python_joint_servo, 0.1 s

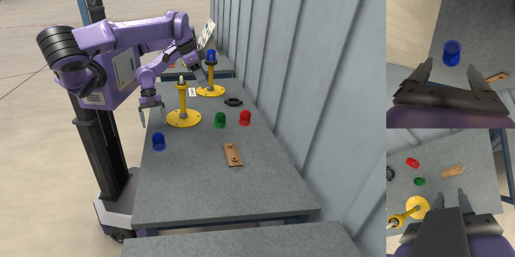R joints 142 45 60 110 -47 -85 71, 517 -160 1103, 41 8 -91, 19 -98 0, 36. L joints 102 7 75 126 -92 -71 87, 283 -117 875, 21 -36 -91, 86 51 0, 84. Torso joints 700. Base. Camera 644 -917 1418, -18 81 -56, 98 21 -3
right.servo_j([2.482, 0.790, 1.049, 1.915, -0.824, -1.482, 1.237])
right.gripper.move(0.036)
left.servo_j([1.776, 0.131, 1.304, 2.203, -1.613, -1.242, 1.524])
left.gripper.move(0.084)
torso.move(0.700)
base.move(0.000, 0.000, 0.000)

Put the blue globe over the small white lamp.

right.servo_j([2.480, 0.793, 1.047, 1.919, -0.828, -1.478, 1.238])
left.servo_j([1.759, 0.120, 1.292, 2.189, -1.637, -1.240, 1.517])
torso.move(0.701)
